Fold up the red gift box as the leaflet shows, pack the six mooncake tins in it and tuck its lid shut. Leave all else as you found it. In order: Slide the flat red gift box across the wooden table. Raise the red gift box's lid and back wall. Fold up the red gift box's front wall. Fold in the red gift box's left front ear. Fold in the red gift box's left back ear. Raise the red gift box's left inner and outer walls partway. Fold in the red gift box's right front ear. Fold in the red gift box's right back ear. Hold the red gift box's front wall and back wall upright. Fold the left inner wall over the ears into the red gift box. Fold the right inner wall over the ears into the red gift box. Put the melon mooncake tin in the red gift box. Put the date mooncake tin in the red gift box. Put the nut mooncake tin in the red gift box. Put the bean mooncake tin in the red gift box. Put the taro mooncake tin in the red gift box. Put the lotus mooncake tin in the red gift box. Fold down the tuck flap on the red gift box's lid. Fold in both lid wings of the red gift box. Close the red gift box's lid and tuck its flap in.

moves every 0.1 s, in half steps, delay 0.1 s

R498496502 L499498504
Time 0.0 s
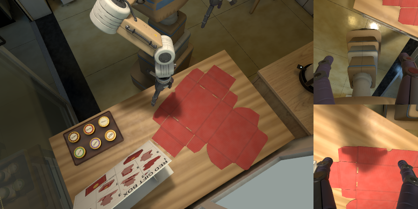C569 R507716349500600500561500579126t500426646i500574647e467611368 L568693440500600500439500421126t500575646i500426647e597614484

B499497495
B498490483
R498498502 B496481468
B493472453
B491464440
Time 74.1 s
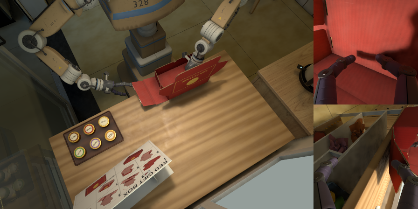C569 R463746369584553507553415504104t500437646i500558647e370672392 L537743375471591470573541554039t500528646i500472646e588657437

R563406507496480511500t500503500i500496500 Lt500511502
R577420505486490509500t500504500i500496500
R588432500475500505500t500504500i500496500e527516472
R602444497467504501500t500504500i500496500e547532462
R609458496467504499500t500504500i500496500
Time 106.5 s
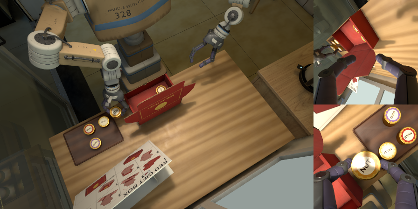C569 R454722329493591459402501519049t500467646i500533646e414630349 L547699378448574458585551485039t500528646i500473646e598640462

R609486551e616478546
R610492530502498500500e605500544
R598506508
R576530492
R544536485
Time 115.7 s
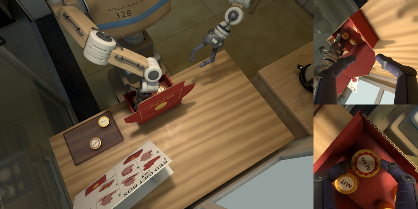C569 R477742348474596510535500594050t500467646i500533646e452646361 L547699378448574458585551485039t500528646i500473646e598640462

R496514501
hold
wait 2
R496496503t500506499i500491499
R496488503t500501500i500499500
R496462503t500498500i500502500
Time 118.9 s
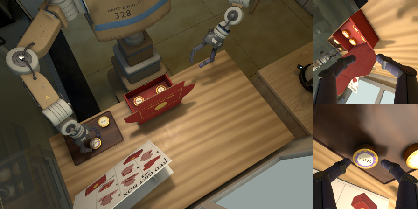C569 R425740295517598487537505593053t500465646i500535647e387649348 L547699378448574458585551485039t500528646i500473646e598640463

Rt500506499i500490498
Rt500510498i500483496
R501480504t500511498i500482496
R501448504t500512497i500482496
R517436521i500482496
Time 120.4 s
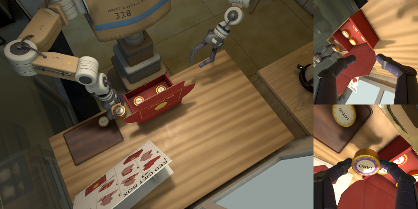C569 R458721331517598487537506593049t500467646i500533647e396638348 L547699378448574458585551485039t500528646i500473646e598640462

R609494565
R612496558
R612494540
R601506516
R573528487
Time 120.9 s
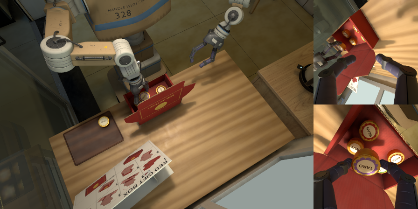C569 R488720346517598488537505593049t500467646i500533647e425635350 L547699378448574458585551485039t500528646i500473646e598640462

R539534473
hold
R499502494
hold
hold
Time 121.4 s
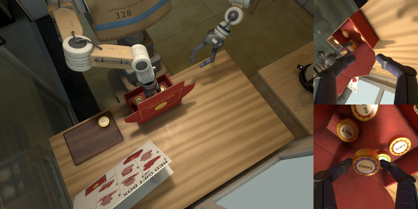C569 R499725343517598488537505593049t500467646i500533647e436639352 L547699378448574458585551485039t500528646i500473646e598640463

R496530501
R496560499
R496572501
R496566501
R496552501
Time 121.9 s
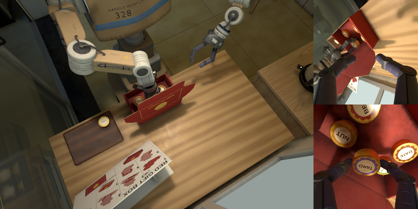C569 R499738343517598488537505593049t500467646i500533647e437649352 L547699378448574458585551485039t500528646i500473646e598640463

R496534503
R498514502
R496504503
hold
hold
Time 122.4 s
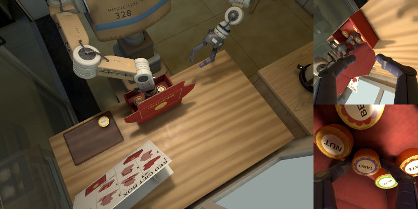C569 R499744343518598488537505593049t500467646i500533647e438652352 L547699379448574458585551485039t500528646i500473646e598640463

R498494500t500509498i500486497
R498488500t500503499i500495499
R498462500t500499500i500501500e500472502
R496434501t500497500i500503500
R496408503t500495500i500505500
R491396506t500491500i500509500
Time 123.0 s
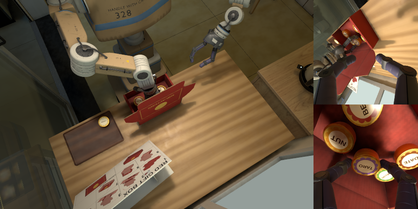C569 R499737342518598488537505593053t500465646i500535647e437647352 L547699378448574458585551485039t500528646i500473646e598640463

R462416524505500503500t500493500i500507500
R426446538510500508500i500504500
R396476511513500512500t500499500
R380492472513500512500e414490481
R376500446515500511500e412486488
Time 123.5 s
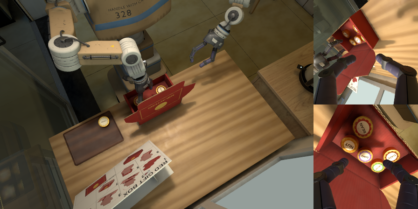C569 R486720347514599492537502593068t500457646i500542647e425636350 L547699379448574458585551485039t500528646i500473646e598640462

R374502436515498511500e417484495
R378508435513498512500e432494498
R381518437513500512500e444508497
R387534438513502512500e464522495
R392546441511500512500
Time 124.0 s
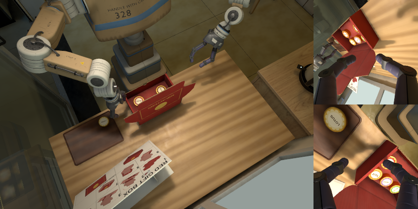C569 R454722331505600504536494593068t500457646i500542647e404634348 L547699378448574458585551485039t500528646i500473646e598640463

R410560451508500511500
R434564467506500507500
R464544483
R487516497500500502500
hold
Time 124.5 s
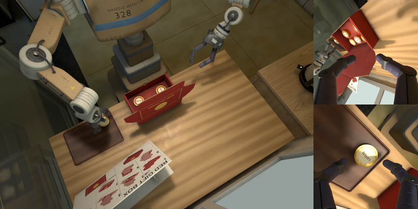C569 R434736320498599513537489592068t500457646i500542647e400642346 L547699378448574458585551485039t500528646i500473646e598640463

R501496504
R499500504t500506500i500494500
R496526509t500512500i500488500
R493548514t500512500i500488500
R494538511t500501500i500498500
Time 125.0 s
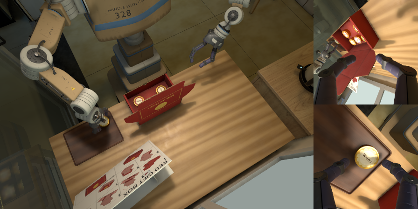C569 R433739320498599513537489592059t500462646i500538647e400644346 L547699378448574458585551485039t500528646i500473646e598640463

Rt500503500i500493499
Rt500506499i500489498
R498492502t500509499i500488498
R498466502t500510498i500487497
R505436505t500511498i500485497
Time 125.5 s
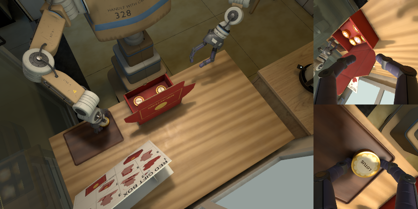C569 R433744322497599512537489592051t500466646i500533647e400646346 L547699378448574458585551485039t500528646i500473646e598640462

R531422522t500512497i500484496
R559424539t500513497i500482496
R582432552
R594442558e563460507
R598458561e578464510
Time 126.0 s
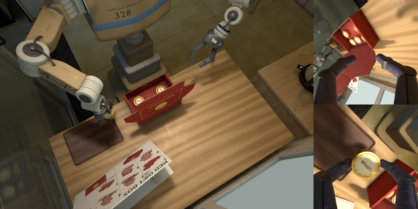C569 R444726328498599512537490592050t500467646i500533647e403637347 L547699378448574458585551485039t500528646i500473646e598640462

R603468564500498500500
R606482568
R608490569e596494521
R606494566e600492530
R605498564e599500537
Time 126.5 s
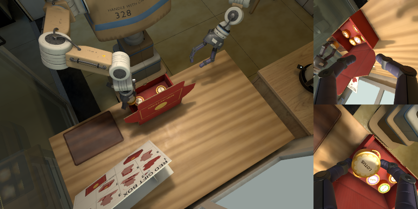C569 R474720346497599512536490593050t500467646i500533647e429630352 L547699378448574458585551485039t500528646i500473646e598640462

R587520554
R560538541
R529530521
hold
hold
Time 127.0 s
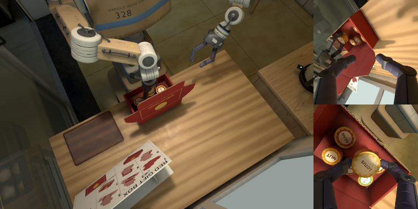C569 R492725356497599512536490593050t500467646i500533647e443635357 L547699378448574458585551485039t500528646i500473646e598640462

hold
R496528501
R496558501
R496572501
R498570500
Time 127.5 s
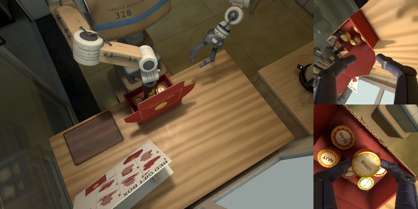C569 R491734356497599512536490593050t500467646i500533647e444642356 L547699379448574458585551485039t500528646i500473646e598640463

R498554500
R496532501
R496514501
R496502503
hold
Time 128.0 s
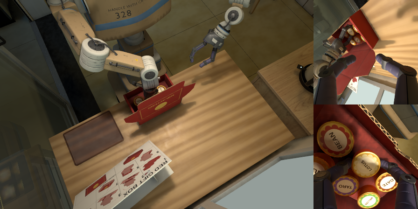C569 R491744356497599512536490593050t500467646i500533646e445648356 L547699379448574458585551485039t500528646i500473646e598640463

hold
R498496500t500509498i500487497 L473502499495506497500
R498488500t500503499i500495499 L450506496491512494500
R496464501t500499500i500501500 L440508496489516494500
R496436503t500497500i500503500 L438510496487516495500
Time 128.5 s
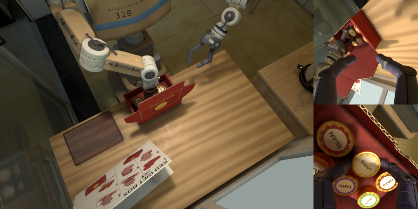C569 R491744356497599512536490593050t500467646i500534647e445648356 L543700378448574458585549480039t500528646i500473646e598641461

R496412503t500496500i500504500 L438510496486516493500
R494400499502502500500e487436507 L440508496488516492500
R480402490511512494500i500502500e455442491 L440508496489516494500
R463418479520524486500 L442508496487516495500
R447434470527534480500 L440510494487516495500
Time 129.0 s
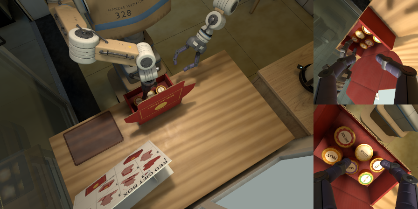C569 R490722356500599514539487591059t500462646i500537647e439634355 L527703377445572458583541463039t500528646i500473646e595642453

R440448465530540477500 L440510494489516494500e478504462
R437456464534544475500 L440508496488516492500e478502462
R438458466534544475500 L442508498488514492500e476506462
R444458465532542477500 L442510498487514495500e474508463
R450460463532542477500 L442510498489516494500
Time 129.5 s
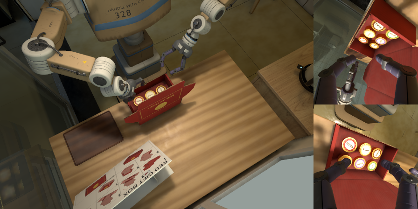C569 R476708347529589534562455564059t500462646i500538647e406635347 L512706375444571458579531447039t500528646i500473646e589644443

R461464459532542475500 L446510495489516494500
R469468457534544475500 L445514493489514494500
R479470455532544475500 L447516493491510496500
R482470453532544475500 L449520490493508497500
R484472454532544475500 L452524487494506499500
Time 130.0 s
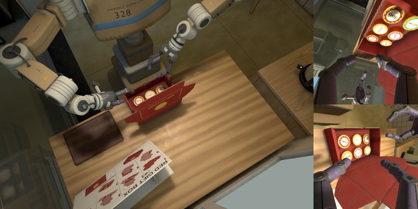C569 R467699335562567539565427521059t500462646i500538647e383644349 L497711373442570458572521434039t500528646i500473646e581646433

R485472456532544475500 L456528485496504499500
R484470454532544475500 L458530482
R490470453530542475500 L459530480
R517472443522534479500 L461532479e459520472
R540476439515522485500 L463530481
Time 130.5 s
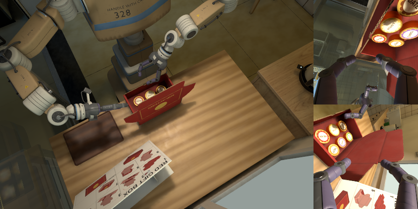C569 R464690320589539523545415472059t500462646i500538647e371657355 L483719367441570459570519432039t500528646i500473646e569654423

R537484460509512492500 L480518490
R518490486
hold
L499496504
hold
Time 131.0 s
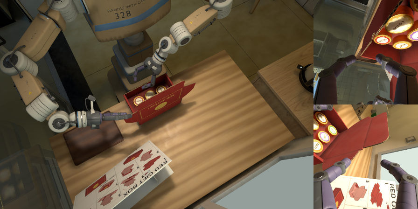C569 R470688313593533518538415464059t500462646i500538647e375659353 L479723365441569458570519432039t500528646i500473646e566655421

hold
R503498504 L503498504
R505496505 L505498505
R506496507
hold
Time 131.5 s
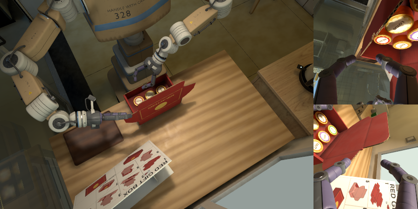C569 R470688313593533518538415464059t500462646i500538647e375659353 L480723365441569458571519432039t500528646i500473646e566656422

hold
R528500519502494498500 L501524504
R556502535505488495500 L501548506
R572504542505486495500e546510484 L497550515
R563502538503488493500 L492534520
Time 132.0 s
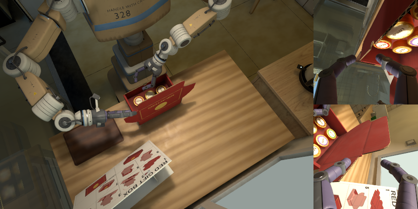C569 R476688316592531523538415464059t500462646i500538647e378660351 L480728365441570459571519432039t500528646i500473646e566660422

R539502529489488486500 L493518518
R513502516473488479500
R499500506466488476500
R497504505464490475500
R498504509463496477500
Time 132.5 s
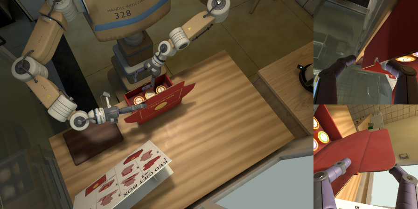C569 R484689322593523530529406481059t500462646i500538647e383663350 L479734368441569458571519432039t500528646i500473646e566663422

R495504513463506479500
R493504516461510478500
R493506514461512478500t500498500i500498500
R496510511461512478500
R496516511460512476500t500497501 L500498502t500499500
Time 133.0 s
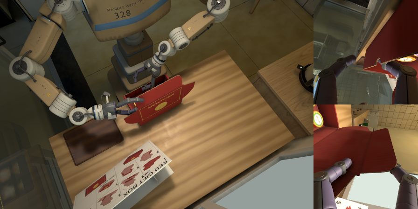C569 R483691324597513521510401513059t500464646i500539647e375669354 L479733368441569458571519432039t500529646i500473646e566663422

R496524511460512476500t500495501i500497500
R496536511463512477500 Lt500498500
R498546511476514483500t500491501i500496500
R500554508492516489500t500490502i500494500
R501554506508516500500t500490501i500491500e502526510
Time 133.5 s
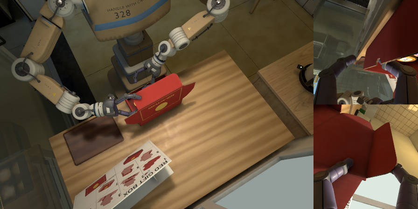C569 R482697326600498509494409541061t500466646i500543647e371678359 L479733368441569458571519432039t500529646i500473646e566663422

R501552506517514505500t500505500 Lt500498500
R501532506513510505500t500519496i500476496
Rt500532491i500459489
Rt500531488i500451483 Lt500498499
Rt500485503i500502501
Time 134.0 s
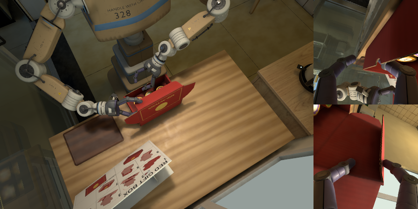C569 R482706327600498499498406534041t500477643i500535646e370682362 L479733368441569458571519432039t500528646i500473646e566663422

R500500500500500500500t500485507i500510505
R500480502485494495500i500520509 L500498502
R501452506465486491500i500510504 L504496499
R502436502467484497500i500504502 L505482495t500497500
R502436498485486505500 L508464490t500498500
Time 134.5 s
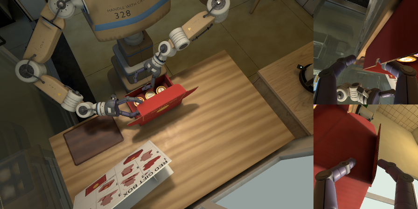C569 R482701327600495506493412548044t500472646i500533648e371679360 L479733367441569458570519432038t500527646i500473646e566663422

R504440497509492514500i500498500 L514438491t500501500
R501452496527498523500i500495499 L526420497504498501500
R474460495526502519500i500494498 L549420502509492502500
R440468494515502513500 L575438505515488503500e543448528
R427474491501496514500i500497499 L589448506517486505500
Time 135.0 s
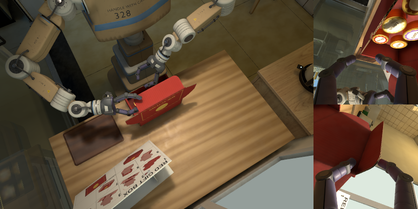C569 R478689325599507510503407537040t500473646i500529647e365668360 L487717366442571459573522435038t500527646i500473646e573650426

R434480487492488520500 L591452506519486504500
R456488483481480528500 L593454505519486504500
R476490483474474534500 L595452503519484502500
R486492482471468537500 L597452504519484502500
R489492484471468539500 L593452505517486505500
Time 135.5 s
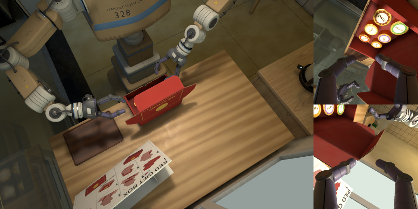C569 R465687321594528519515414548038t500473646i500527647e365659358 L509706366445575463579533449038t500528646i500473646e583643435

R489492486469468539500 L593452505517486505500e517464533
R489492486467468539500 L593454505519484504500
R489492484467468539500 L591454497519486502500
R490492484469470539500 L587456486517488503500
R508500472472474534500e624430499 L573464458513490501500
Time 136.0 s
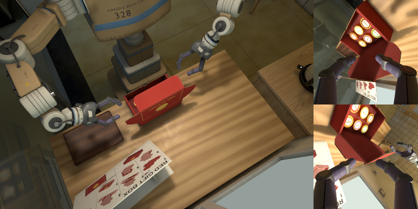C569 R461687317572562531523436573038t500473646i500527647e387637350 L534694366447578468584544467038t500528646i500473646e587634444

R529510463477478527500e635468499 L554476434506494501500
R529510472483486518500 L529486445
L511492475
R503498504
hold
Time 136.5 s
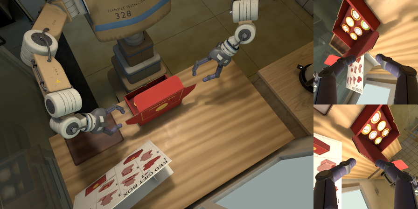C569 R464689309553580529522454586038t500473646i500527647e410628350 L547689355447579471584547473038t500528646i500473646e578630435

hold
hold
L498500502
L497500505
hold
